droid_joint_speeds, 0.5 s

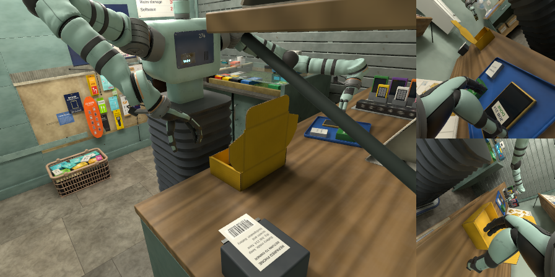R joints 115 86 -147 121 -20 18 56, 376 -278 1006, 31 -1 -95, 0 100 -1, 61, tips 13 2 105, 18 76 105, 3 76 105. L joints 38 50 -9 46 121 -109 -58, 490 452 920, 0 -1 -100, -26 97 -1, 80, tips 13 7 104, 18 -86 105, 4 -86 105. Torso joints 338. Base. Camera 908 -609 1311, -72 55 -43, 63 77 -6

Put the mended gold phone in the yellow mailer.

[0.00, 0.00, 0.00, 0.00, 0.00, 0.00, 0.00, 0.24, 0.000, 0.000, 0.000, 0.000, 0.000, 0.000, 0.000, 0.000, 0.000, 0.05, -0.13, 0.00, -0.31, -0.15, 0.13, -0.30, 0.02, 0.000, 0.000, 0.000, 0.000, 0.000, 0.000, 0.000, 0.000, 0.000, 0.000, 0.000, 0.000, 0.000]
